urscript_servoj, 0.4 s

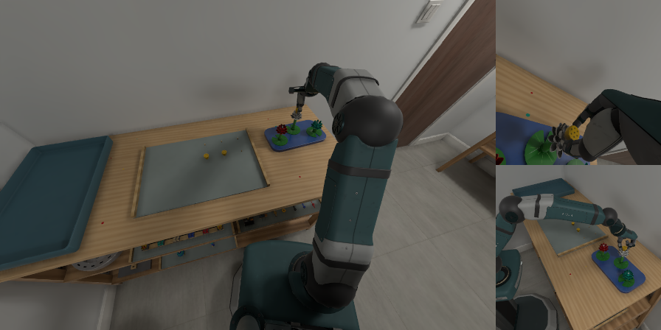R joints 0 31 76 35 0, 731 11 147, 0 0 -100, 100 -1 0, 15, tips 15 24 125, 16 64 126, 7 45 70. Torso joints 492. Camera 14 181 615, 60 6 -80, 10 -99 0
servoj([0.0067, 0.5433, 1.3328, 0.6182, 0.0010])
rq_move(214)
set_thumb([0.015, 0.024, 0.125])
set_index([0.016, 0.064, 0.126])
set_middle([0.007, 0.045, 0.070])
set_torso([0.492])

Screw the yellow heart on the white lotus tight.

servoj([0.0069, 0.5443, 1.3313, 0.6191, 0.0012])
rq_move(240)
set_thumb([0.000, 0.031, 0.124])
set_index([0.031, 0.057, 0.126])
set_middle([0.007, 0.045, 0.069])
